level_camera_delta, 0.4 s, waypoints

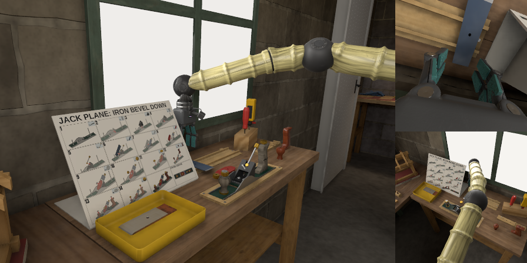R -42 345 1094, 2 100 -2, -65 0 -76, 66. Base. Camera 426, 1 26 97, 100 -3 0

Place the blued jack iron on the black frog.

R490506503501500501500 B500500500
